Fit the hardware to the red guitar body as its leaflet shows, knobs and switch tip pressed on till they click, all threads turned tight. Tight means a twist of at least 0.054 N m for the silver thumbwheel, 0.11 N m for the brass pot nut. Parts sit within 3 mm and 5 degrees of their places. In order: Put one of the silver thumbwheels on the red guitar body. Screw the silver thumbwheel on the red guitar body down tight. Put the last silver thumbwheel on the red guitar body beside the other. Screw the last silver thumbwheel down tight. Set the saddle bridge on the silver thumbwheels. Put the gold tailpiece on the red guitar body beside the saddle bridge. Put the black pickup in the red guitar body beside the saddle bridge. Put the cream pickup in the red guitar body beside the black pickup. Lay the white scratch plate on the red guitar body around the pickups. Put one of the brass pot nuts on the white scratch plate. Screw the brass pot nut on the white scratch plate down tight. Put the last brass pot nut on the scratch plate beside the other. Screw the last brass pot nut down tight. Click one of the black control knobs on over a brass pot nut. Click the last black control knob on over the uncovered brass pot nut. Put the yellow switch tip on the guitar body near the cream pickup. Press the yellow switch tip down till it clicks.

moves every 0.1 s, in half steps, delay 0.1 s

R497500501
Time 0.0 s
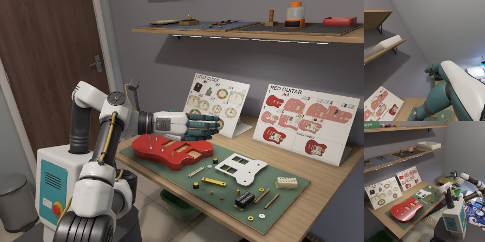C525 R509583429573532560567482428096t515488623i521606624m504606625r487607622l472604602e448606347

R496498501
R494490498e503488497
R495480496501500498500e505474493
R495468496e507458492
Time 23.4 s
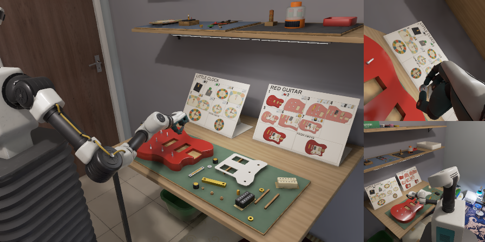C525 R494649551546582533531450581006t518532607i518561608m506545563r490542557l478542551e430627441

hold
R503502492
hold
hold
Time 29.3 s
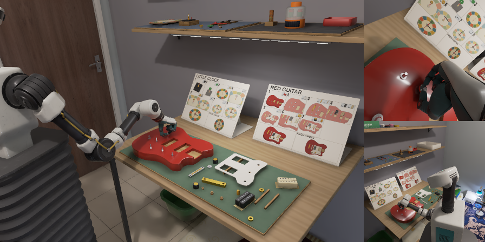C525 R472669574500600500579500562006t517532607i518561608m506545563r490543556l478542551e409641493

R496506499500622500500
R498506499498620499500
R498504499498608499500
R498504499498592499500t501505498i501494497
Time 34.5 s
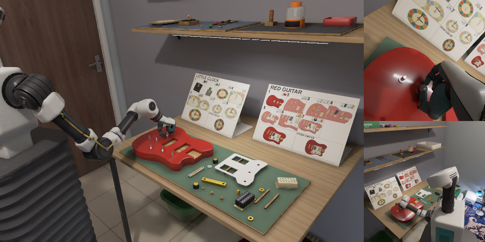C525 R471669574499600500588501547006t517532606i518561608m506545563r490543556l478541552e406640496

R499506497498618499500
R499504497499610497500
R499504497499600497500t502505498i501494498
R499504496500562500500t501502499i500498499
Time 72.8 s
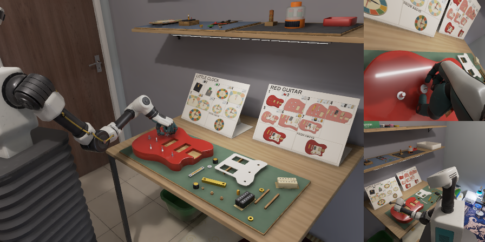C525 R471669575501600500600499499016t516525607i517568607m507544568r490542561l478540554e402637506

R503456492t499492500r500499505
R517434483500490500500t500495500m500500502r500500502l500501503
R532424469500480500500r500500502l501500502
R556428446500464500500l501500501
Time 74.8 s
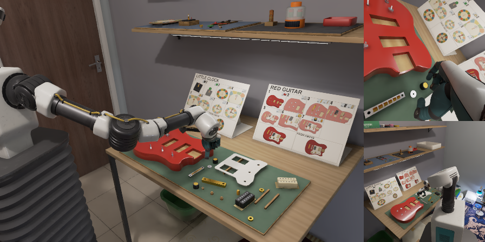C525 R519665511500600501515499599028t516517607i516576607m507544574r490541566l479539559e450604448

R505540493
R504520495
hold
hold
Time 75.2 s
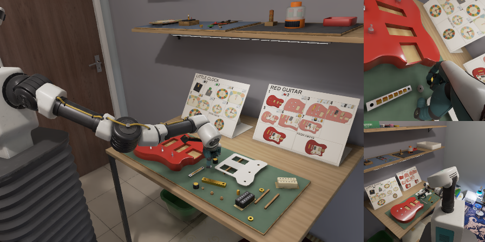C525 R519673510500600500513500599028t516517607i516576607m507544574r490541566l479539559e449608454

hold
R511514498
R516526497
R511532500
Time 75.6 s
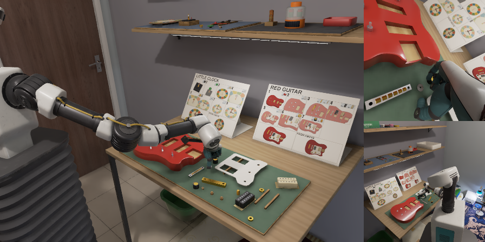C525 R520675509500600500513500599028t516517607i516576607m507544574r490541566l479539559e449608455

R509532499
R507528498
R508524496
R507518498
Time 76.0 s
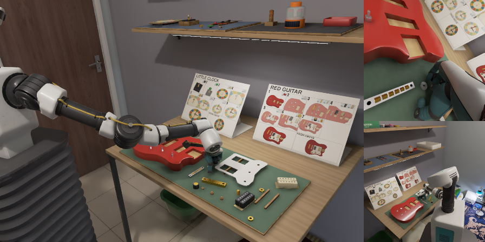C525 R521680510500600500513500599028t516517607i516576607m507544574r490541566l479539559e449610463

R507514498t500505500i500495500
R508510496
hold
Rt501502500i501495501
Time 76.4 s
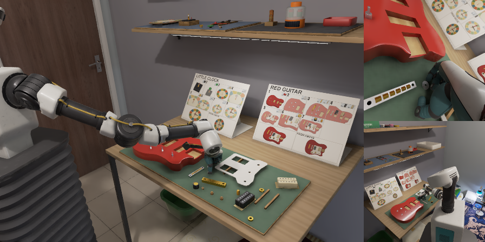C525 R521681510500600500513500599022t516521607i517573607m507544574r490541566l479539559e449610465

hold
Rt500501500i500495501
Rt499496500i500495500
Ri500495500
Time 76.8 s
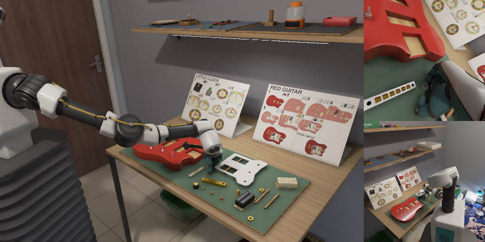C525 R521681510500600500513500599019t517523607i517569608m507544574r490541566l479539559e449610465

Ri501495500
Ri501495500
Ri500495500
Ri500495500
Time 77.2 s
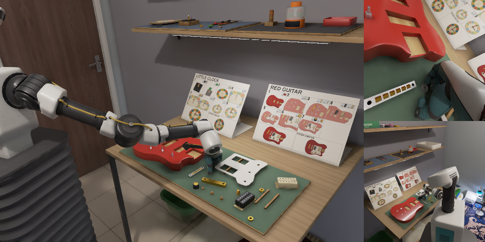C525 R521681510500600500513500599020t516519607i518563608m507544574r490541566l479539559e449610465

Ri500495500
Ri500495500
Ri500495500
Ri500495500
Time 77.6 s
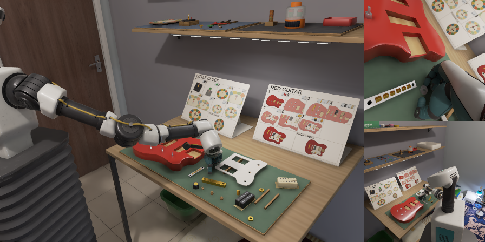C525 R521681510500600500513500599018t516519607i518559608m507544574r490541566l479539559e449610465

Ri500495500
Ri500495500
Rt500501500i500497500
Rt501504499i501498499r500500499
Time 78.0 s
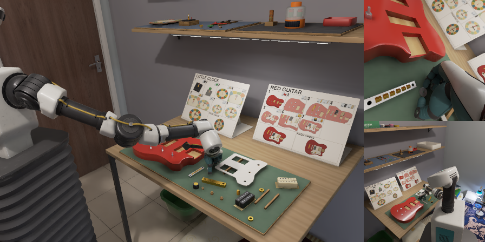C525 R521681510500600500513500599015t516519607i519554608m507544574r490541566l479539559e449610465

Rt501507499i501496498m500500497r500500497l500501498
Rt501508498i501495497l501500497
Rt500505499m500500497r500500497
Rt500505498i501494497m500500497r500500497l501500498
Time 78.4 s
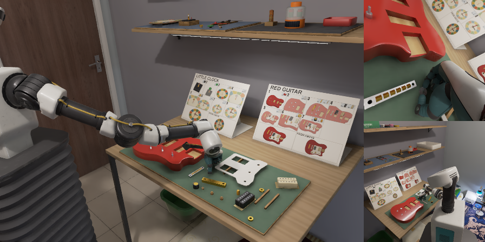C525 R521681509500600500513500599010t517524607i519554608m507544571r490540564l479539557e449610465

Rm500500497r500500497l500500498
Rm500500497r500500497l500500498
Rm500500497r500500497l500500498
R506504500
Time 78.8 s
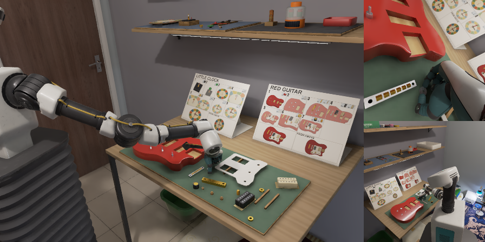C525 R521681509500600500513500599009t517525607i519554608m507544568r490540561l479539555e449610465

R506498500m500500497r500501497l500501498
R507488498
R507480498i501492496m500500497l500501498
R504472499m500501498r499501498
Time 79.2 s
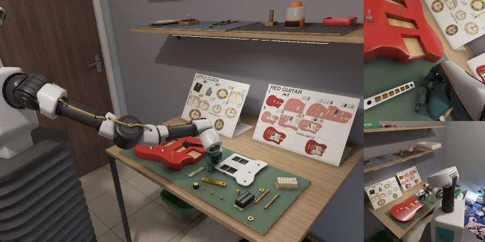C525 R521679510500600500513500599009t517525607i519554609m507544565r490541558l479540552e449610462

R503470499
R503482497
Ri501492495r500502499l500501499
hold
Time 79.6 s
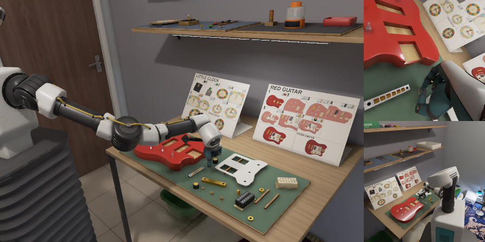C525 R521673509500600500513500599010t517525607i519554609m507545563r490542556l478541551e449608456

hold
hold
hold
R507506498
R509506499
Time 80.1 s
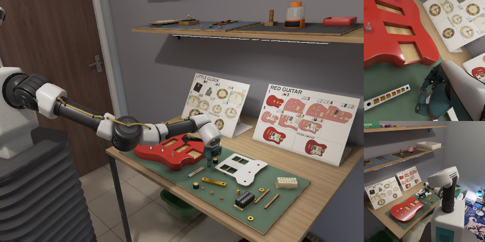C525 R521674510500600500513500599010t517525607i519554609m507545563r490543556l478541550e449608456

hold
hold
hold
R506480496t499503498
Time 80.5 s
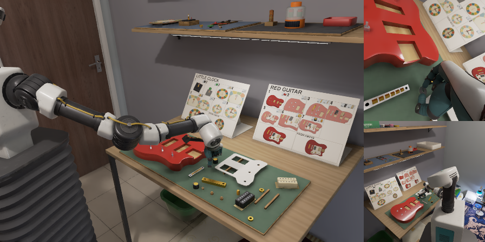C525 R521674510500600500513500599010t517525607i519554609m507545563r490543556l478541550e449608458

R503454499500498500500
R491432512499492496500
R477424528499484491500
R464432540497480478500
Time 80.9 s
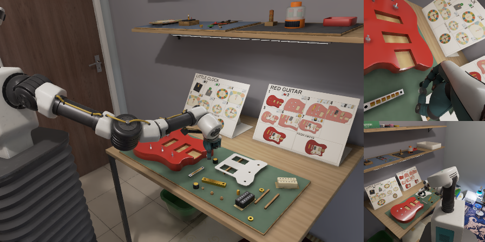C525 R520662512503600500509500600010t517525607i519554609m507545563r490543556l478541550e450604451

R455450543495476466500
R443460545496474458500
R442468543495472454500
R435478545495470454500
